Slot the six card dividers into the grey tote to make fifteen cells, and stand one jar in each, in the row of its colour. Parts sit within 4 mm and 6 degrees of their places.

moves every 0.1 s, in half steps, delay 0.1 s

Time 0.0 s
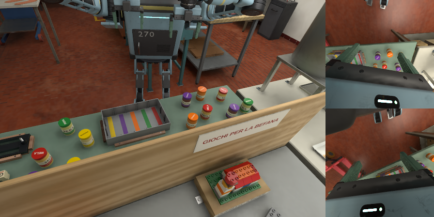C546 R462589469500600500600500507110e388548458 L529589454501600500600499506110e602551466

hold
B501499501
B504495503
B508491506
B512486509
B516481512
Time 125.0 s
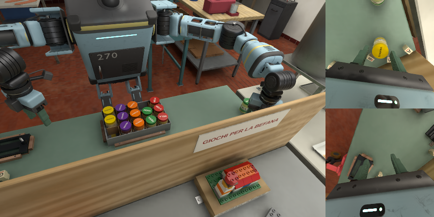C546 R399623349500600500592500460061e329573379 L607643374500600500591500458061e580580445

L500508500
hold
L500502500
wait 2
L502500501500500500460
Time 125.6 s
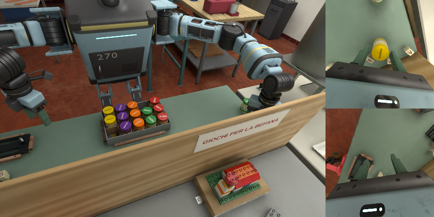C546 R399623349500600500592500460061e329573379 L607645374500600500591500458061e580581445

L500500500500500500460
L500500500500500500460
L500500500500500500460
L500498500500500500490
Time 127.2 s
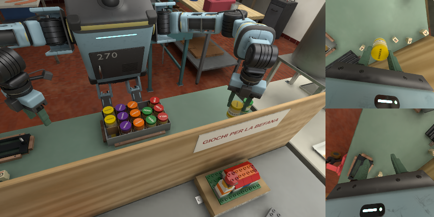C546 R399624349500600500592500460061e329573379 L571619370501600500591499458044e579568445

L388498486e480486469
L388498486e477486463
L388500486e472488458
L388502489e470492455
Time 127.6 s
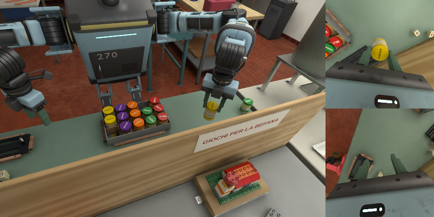C546 R399624349500600500592500460061e329572379 L547619367501600500591499458044e574565438

L387494488e464486452
L389498487e458488451
L388496486e453490448
L387500488502500501500e447492445
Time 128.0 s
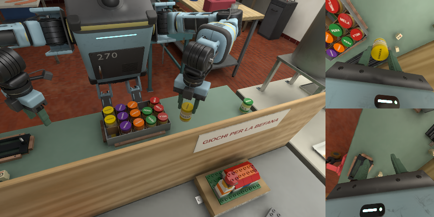C546 R399623349500600500592500460061e329572379 L523618363501600500591499458044e565563427

L388500486e442492447
L388498486e434492445
L389496487e433492451
L389498487e428494453
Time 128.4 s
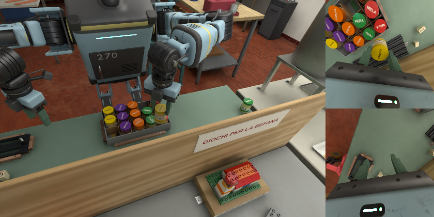C546 R399623349500600500592500460061e329572379 L499618360501600501591499458044e551561415

L389498487e422496455
L388502489e419498460
L388504489e412502461
L392504486e411504467
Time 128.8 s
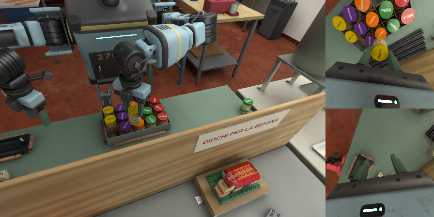C546 R399623349500600500592500460061e329572379 L475619357501600501591499458044e533561406

L406512489e419508473
L426516491e435510482
L457522496e463512489
L481522497
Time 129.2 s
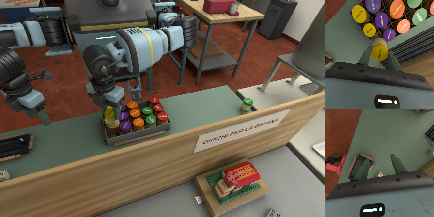C546 R399623349500600500592500460061e329572379 L459622355501600500591499458044e519563401

L494518499
L497510501
L500502500
L502500501
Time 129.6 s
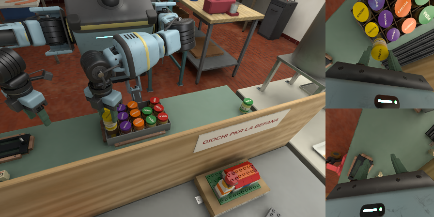C546 R399623349500600500592500460061e329572379 L458625355501600500591499458044e518565401

hold
hold
L500504500500500500506
L500514500
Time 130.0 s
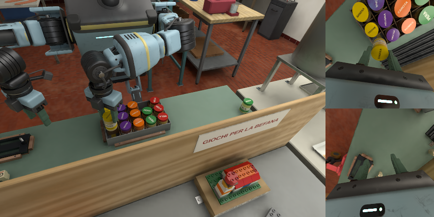C546 R399623349500600500592500460061e329572379 L458625355501600500591499458044e518565401

L500530500
L500542500
L502554501
L502558501499500502500
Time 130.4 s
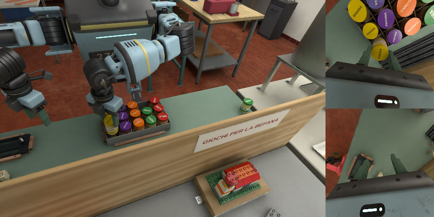C546 R399623349500600500592500460061e329572379 L458634355501600500591499458044e518570400

L500550500e502522496
L500540500e497516496
L500526500e497514496
L500516500e498508499
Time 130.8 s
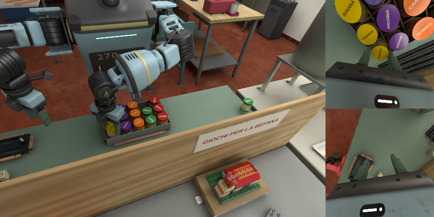C546 R399623349500600500592500460061e329573379 L458643355501600500591499458045e518574399

L500508500
hold
hold
hold
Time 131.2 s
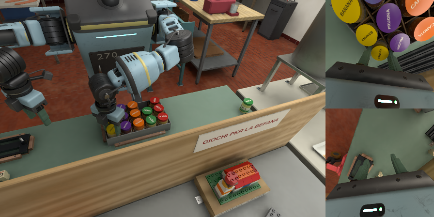C546 R399623349500600500592500460061e329572379 L458644355501600500591499458045e518574399

L500506500500500500516
hold
L500504500
hold
L500496500
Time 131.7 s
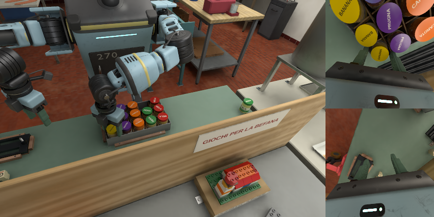C546 R399623349500600500592500460061e329572379 L458645355501600500591499458061e518575399

L500488500
L502476501
L508456502
L520442506
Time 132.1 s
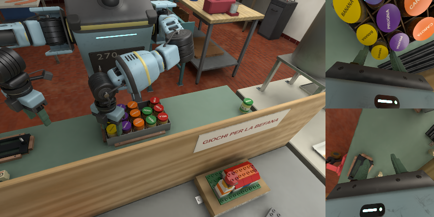C546 R399623349500600500592500460061e329572379 L458641355501600500591499458061e519572400

L544440514
L569452523e570464525
L591466529e586468534
L603478531e592482539
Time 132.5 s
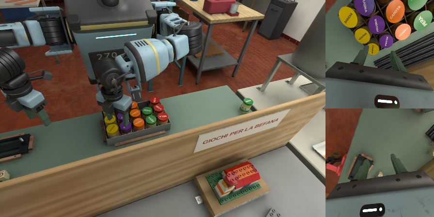C546 R399623349500600500592500460061e329572379 L469630359501600499591499458061e533565405

L605490532e591488546
L605496532
L605500532
L607500533
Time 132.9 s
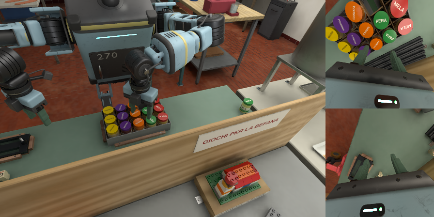C546 R399623349500600500592500460061e329572379 L492628366501600500591499458061e553564416

L604502534e577504565
L607502533e569500567
L605500532e566504573
L605502532e558508571
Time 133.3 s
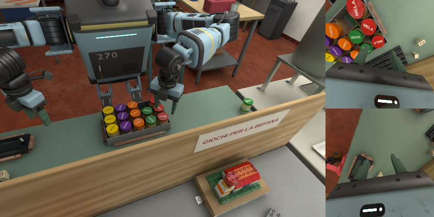C546 R399623349500600500592500460061e329572379 L515628374500600500591500458061e569565431

L605502532
L605502532
L605500532
L605502532e537512576
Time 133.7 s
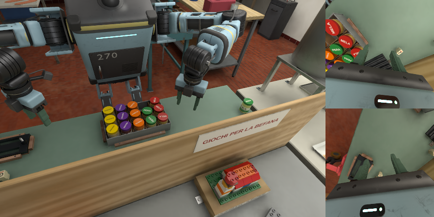C546 R399623349500600500592500460061e329572379 L537628381500600500591500458061e580568447

L605500532e530510572
L605500532e525512569
L605502532e522512566
L607502533
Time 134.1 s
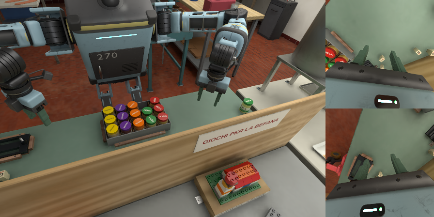C546 R399623349500600500592500460061e329572379 L560629388500600500591500458061e585571462

L605502532
L607500533499500497500
L607502533
L605502532e505506534
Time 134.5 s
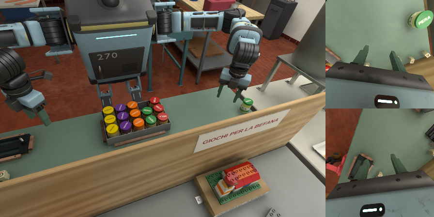C546 R399623349500600500592500460061e329572379 L583629396500600500591500458061e587575473

L602506533e502504526
L599510531e502506522
L585516527
L568518522
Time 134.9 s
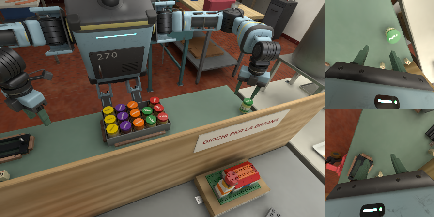C546 R399624349500600500592500460061e329572379 L604631403500600500591500458061e588576478

L539522511
L518524505
L506518501
L500510500
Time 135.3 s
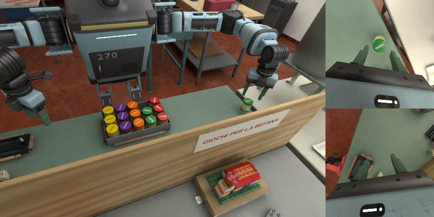C546 R399623349500600500592500460061e329572379 L612635405500600500591500458061e588578478

L500504500
hold
hold
hold
L496506498
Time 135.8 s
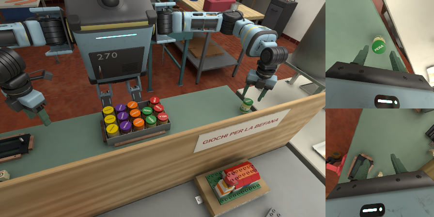C546 R399623349500600500592500460061e329572379 L612636406500600500591500458061e588578478

L496514498
L496528500
L497536501
L500534500
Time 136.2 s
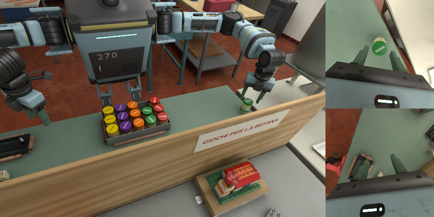C546 R399623349500600500592500460061e329572379 L611642405500600500591500458061e588579478

L500526500
L500516500
L500508500
hold
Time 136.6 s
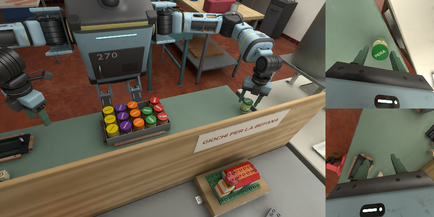C546 R399623349500600500592500460061e329572379 L611645405500600500591500458061e588580478

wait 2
L500500500500500500460
L500500500500500500460
L500500500500500500460
L500500500500500500460
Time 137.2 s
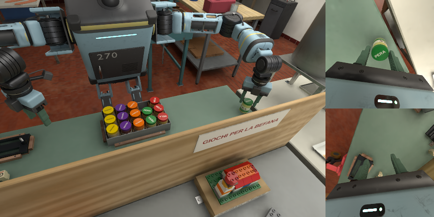C546 R399623349500600500592500460061e329572379 L611646405500600500591500458045e588580478

L500500500500500500490
L500500500500500500490
L500494500500500500490
L500482500
L498460499
L493436501
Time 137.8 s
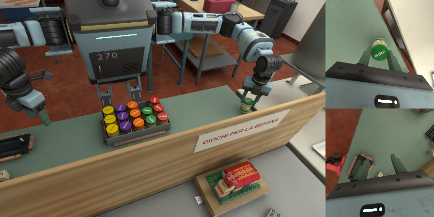C546 R399623349500600500592500460061e329572379 L611643405500600500591500458044e588580478

L476418499e500476504
L453412496e499474506
L429424494e499478506
L409442493e497484501
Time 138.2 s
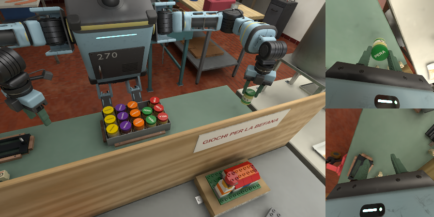C546 R399623349500600500592500460061e329572379 L604626405500600500591500458044e588575480

L396460491e496484498
L390476490
L387488491
L385494492
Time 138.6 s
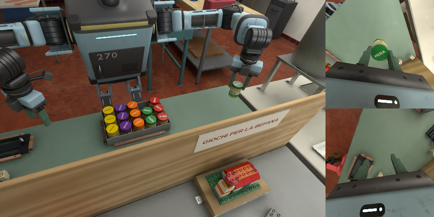C546 R399623349500600500592500460061e329572379 L582619403501600500591499458044e587572478

L385498492
L386498490e492476460
L386498490
L386498490
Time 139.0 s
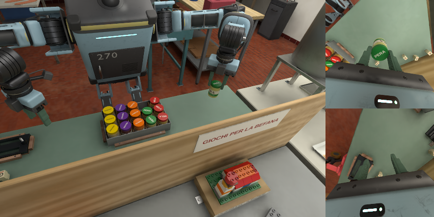C546 R399623349500600500592500460061e329572379 L558618401501600500591499458044e586568470

L387500491
L385498492501500503500e477472432
L387498491e467466424
L387498491
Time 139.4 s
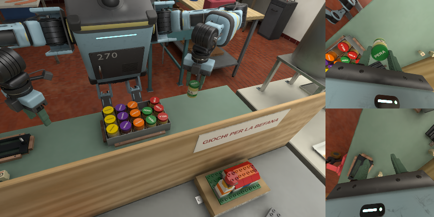C546 R399623349500600500592500460061e329572379 L533618398501600500591499458044e581562455

L387498491
L387498491502500501500
L387500491e439476414
L389504492e432474419
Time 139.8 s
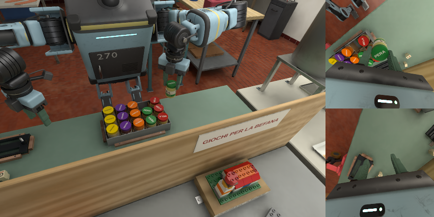C546 R399623349500600500592500460061e329572379 L509618396501600501591499458044e570557436

L400508493e433482429
L415512494e441492440
L441518496e459500458
L466522496e477506475
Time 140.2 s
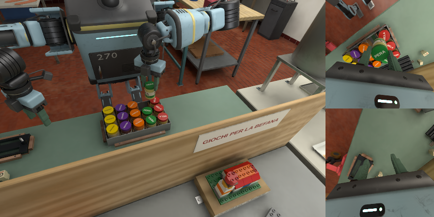C546 R399623349500600500592500460061e329572379 L489620395501600501591499458044e557555423

L488522498e491512486
L498514499e497504496
L500504500
hold
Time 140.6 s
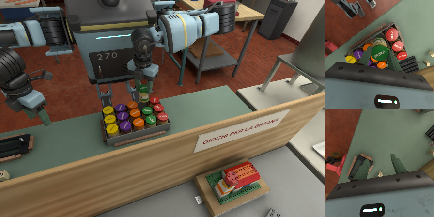C546 R399623349500600500592500460061e329573379 L486624394501600500591499459044e556556421

hold
hold
L500506500500500500506
L497516501
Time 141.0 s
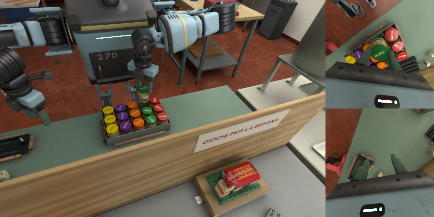C546 R399623349500600500592500460061e329572379 L486624394501600500591499458044e556556421

L496532500
L497546501
L499556502
L502560501
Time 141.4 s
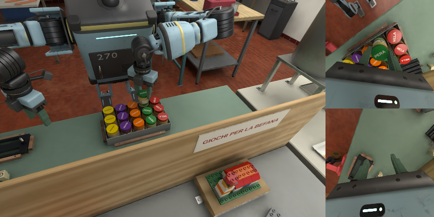C546 R399623349500600500592500460061e329572379 L486634394501600501591499458044e555561419

L500552500
L500542500
L500528500
L500518500
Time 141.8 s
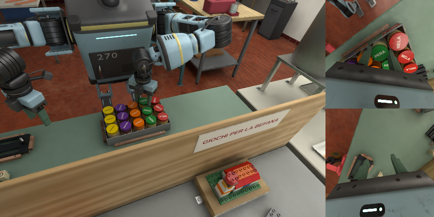C546 R399623349500600500592500460061e329572379 L486644394501600501591499458044e555567417

L500510500
hold
hold
L499504502500500500516
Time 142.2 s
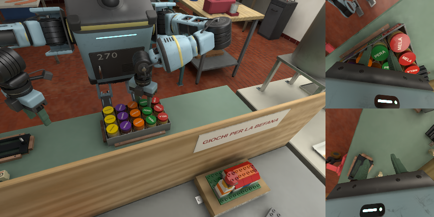C546 R399623349500600500592500460061e329572379 L486644394501600500591499459044e555568416

hold
hold
hold
L502494501e501492503
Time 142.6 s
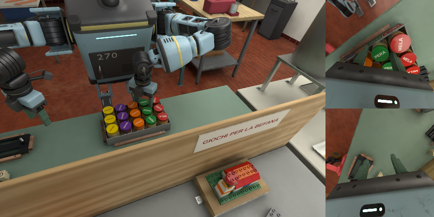C546 R399623349500600500592500460061e329572379 L486645394501600500591499458060e555568416

L502484501e502484505
L504468500e506480510
L512454499e513472518
L532444499
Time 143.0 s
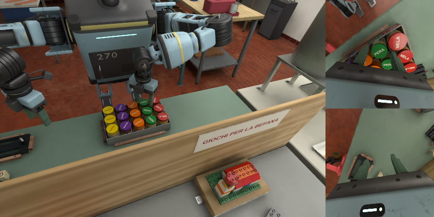C546 R399624349500600500592500460061e329572379 L487639394501600500591499459060e556564418

L559440499
L579446501
L589450499
L593454499
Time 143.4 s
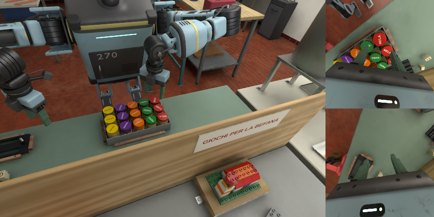C546 R399623349500600500592500460061e329572379 L502627394501600500591499458060e568560432

L590460500500500500500e550494576
L583470501
L570484500500500500500
L548500498
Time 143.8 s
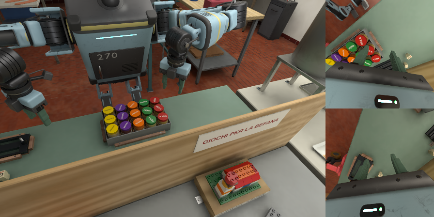C546 R399623349500600500592500460061e329572379 L520620395500600500591500458060e577560446

L525514500
L507518499
L500514500
hold
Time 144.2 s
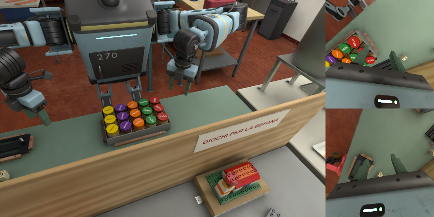C546 R399623349500600500592500460061e329572379 L523623395500600500591500458060e578562448

L500502500
hold
hold
hold
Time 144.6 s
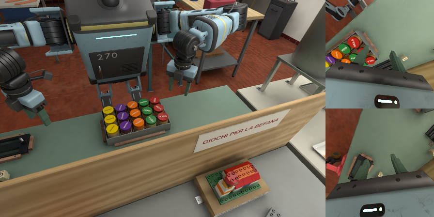C546 R399623349500600500592500460061e329572379 L523623395500600500591500458060e578563448

hold
hold
hold
hold
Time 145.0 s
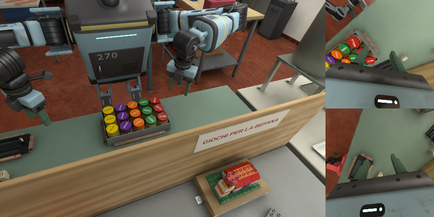C546 R399623349500600500592500460061e329572379 L523623395500600500591500458060e578562448

done
